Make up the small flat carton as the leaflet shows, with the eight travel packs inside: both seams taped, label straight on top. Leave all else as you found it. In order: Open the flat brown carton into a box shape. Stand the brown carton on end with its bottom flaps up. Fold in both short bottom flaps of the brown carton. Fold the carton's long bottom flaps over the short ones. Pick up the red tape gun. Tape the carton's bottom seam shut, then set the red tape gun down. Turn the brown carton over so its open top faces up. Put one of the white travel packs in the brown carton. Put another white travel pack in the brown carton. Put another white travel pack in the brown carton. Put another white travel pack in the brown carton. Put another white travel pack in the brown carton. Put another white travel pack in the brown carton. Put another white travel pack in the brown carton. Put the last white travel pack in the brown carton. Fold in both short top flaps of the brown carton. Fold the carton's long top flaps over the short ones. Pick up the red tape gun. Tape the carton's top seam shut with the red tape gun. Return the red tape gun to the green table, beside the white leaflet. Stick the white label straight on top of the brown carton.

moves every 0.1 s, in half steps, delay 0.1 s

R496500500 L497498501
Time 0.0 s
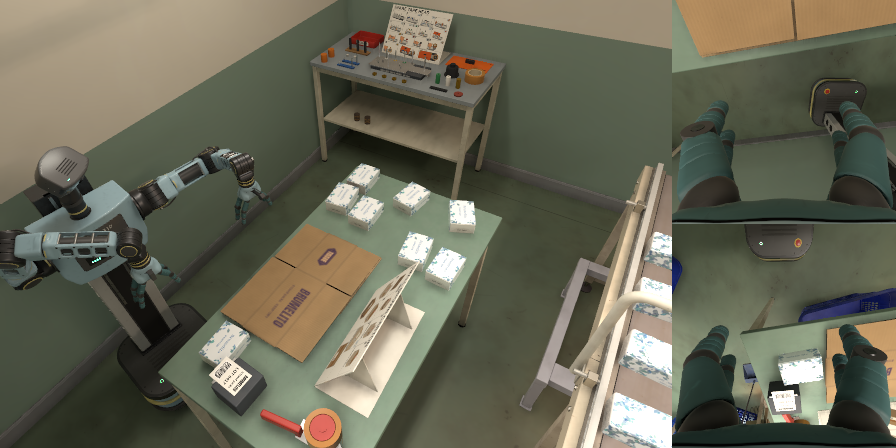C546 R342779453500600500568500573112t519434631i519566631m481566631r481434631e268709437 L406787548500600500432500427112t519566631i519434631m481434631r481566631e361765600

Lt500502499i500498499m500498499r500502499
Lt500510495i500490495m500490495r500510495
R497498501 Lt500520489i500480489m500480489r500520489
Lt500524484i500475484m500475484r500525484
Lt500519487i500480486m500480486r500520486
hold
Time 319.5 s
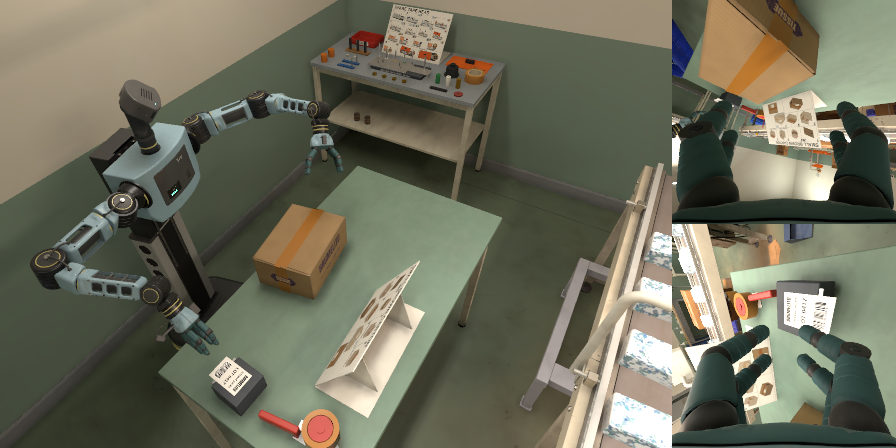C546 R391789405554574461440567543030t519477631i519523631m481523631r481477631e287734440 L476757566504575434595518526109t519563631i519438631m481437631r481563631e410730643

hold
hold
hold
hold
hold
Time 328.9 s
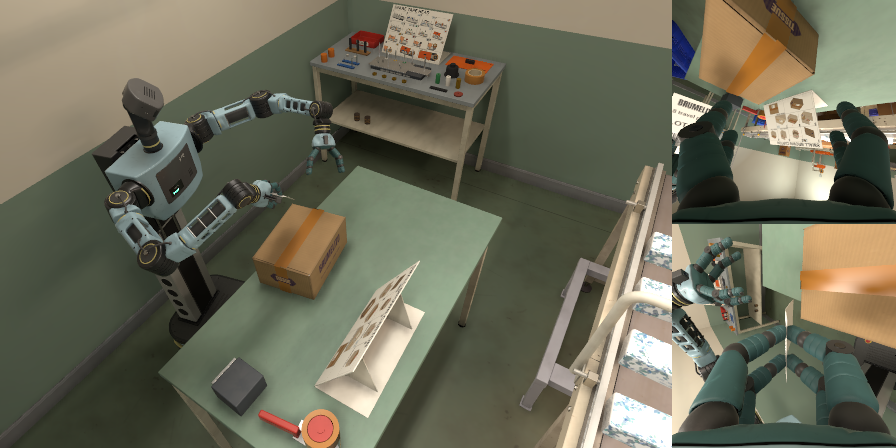C546 R435747524532564570473577442000t519497630i519508630m481508630r481497630e355743454 L477758566502576435596517524107t519562631i519438631m481438631r481562631e413730645

R497622496 L451528478536536486500t500489500i500510500m500512500r500489500
R496592498 L449528477536536486500t500489500i500510499m500512500r500489500
L446530478536536486500t500495500i500509500m500505500r500495500
R496520500 L447528481536536486500t500496500i500504500m500505500r500496500
L447528481537536484500t500499500m500501500r500499500
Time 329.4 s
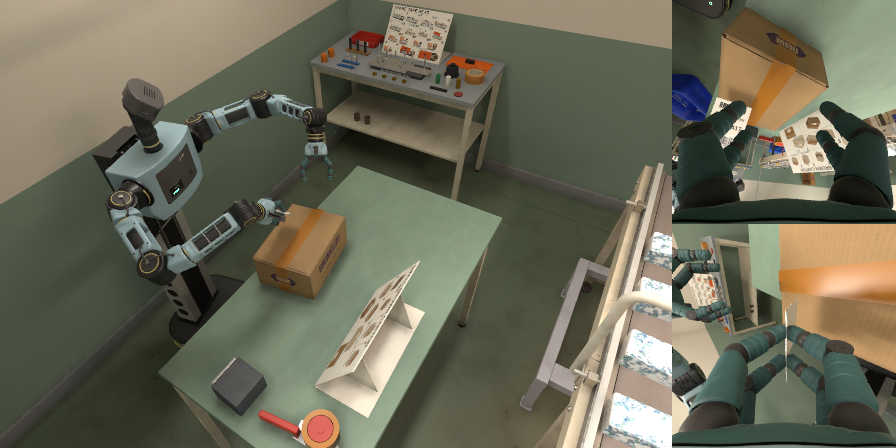C546 R435767523532564570473577442000t519497630i519508630m481508630r481497630e351753452 L467764562497590456600504502073t519544631i519455631m481455631r481545631e414727639

L448530479537536484500t500495500i500505500m500507500r500493500
R497500501 L449530477537536484500t500498500i500503500m500502500r500497500
L448530479537536487500t500495500i500508500m500508500r500492500
L446530478537538487500t500501500i500500499m500499500r500501500
L445530480537538487500i500499500r500501500
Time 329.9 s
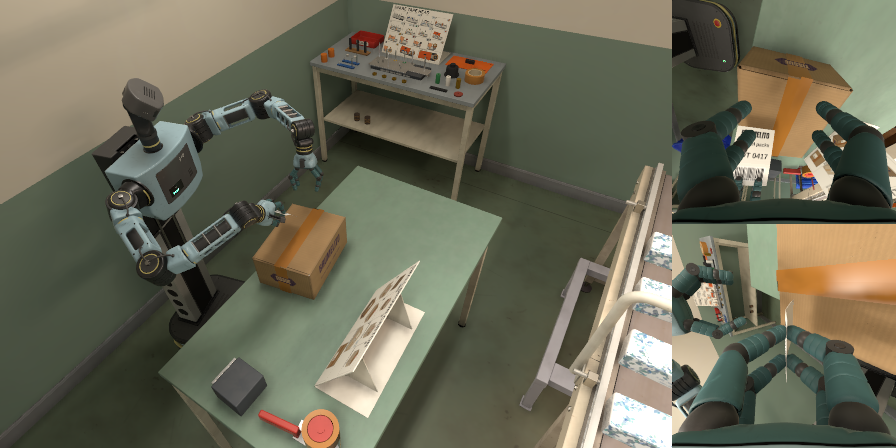C546 R435768523532564570473577442000t519497630i519508630m481508630r481497630e351753452 L457771558498598480597497477063t519540631i519460631m481461631r481540631e416724632

L450528480534534485500
L462520486525526490500
Li500499500
hold
hold
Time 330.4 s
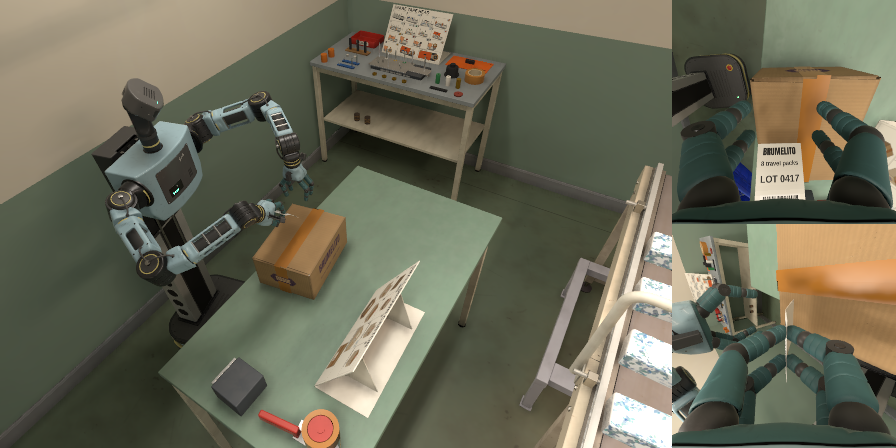C546 R435768523532564570473577442000t519497630i519508630m481508630r481497630e351753452 L450775556503600498591496459067t519542631i519458631m481458631r481541631e416723627

hold
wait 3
L496500498
hold
Rt500508496i500482491m500482491 L496500498
hold
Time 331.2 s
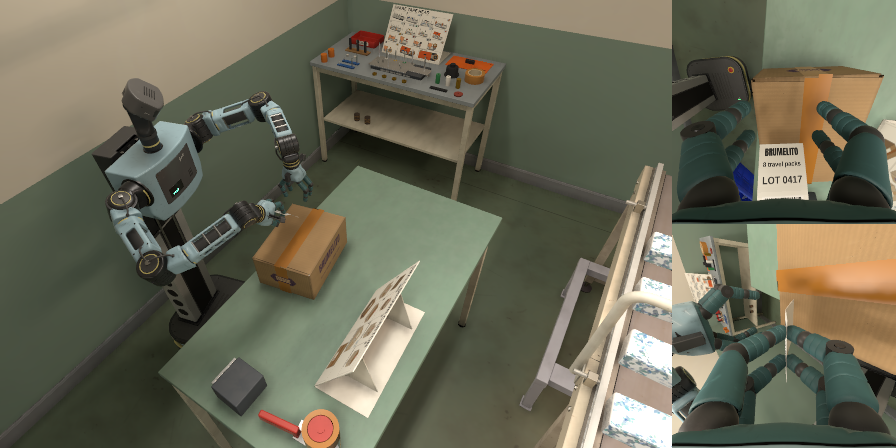C546 R435768523532564570473577442000t519497630i519508630m481508630r481497630e351753452 L450775555503600498591497458068t519542631i519458631m481458631r481541631e416723626

hold
hold
R500518500498500499500 L497498501
R500536500
R503552499499498497500
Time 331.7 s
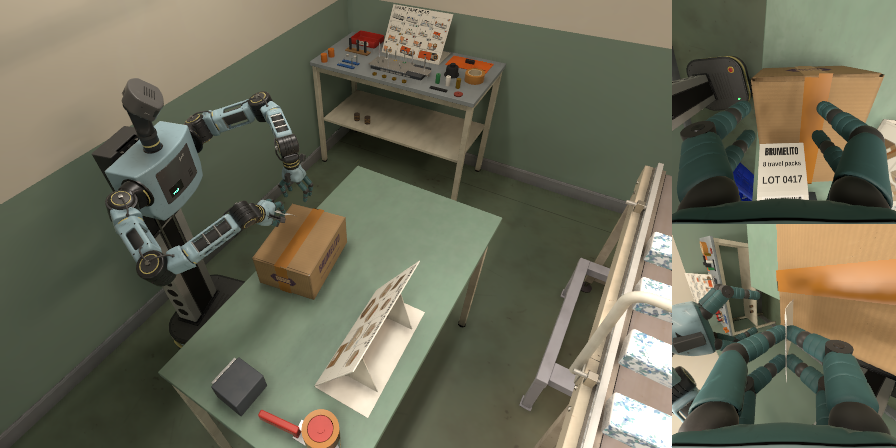C546 R435768523532564570473577442000t519496630i519508630m481508630r481497630e351753452 L450775555503600498591497458068t519542631i519458631m481458631r481541631e416723626

R503556499499498497500
R500554496496500498500
R496550494496500500500
R495544491493500501500
R494542490493500501500
